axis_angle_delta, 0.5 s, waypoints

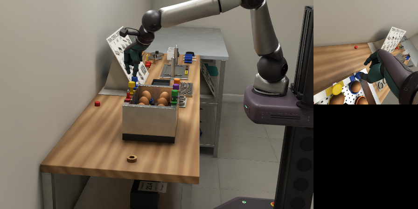R 609 102 193, 0 2 -100, 63 -77 -2, 15, tips 15 26 124, 15 68 126, 7 43 74, -10 40 66, -21 40 59. Base. Camera 375 1628 593, 8 -94 -33, -99 -10 3

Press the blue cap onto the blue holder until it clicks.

position: 2.3 -1.8 1.3; rotation: -0.18 -0.98 -0.09 1.5; gripper: 1.6; thumb: 0.0 -0.1 0.1; index: 0.0 -0.1 0.0; middle: 0.0 0.0 0.0; little: -0.1 0.0 -0.1
base: 0.0 0.0 0.0
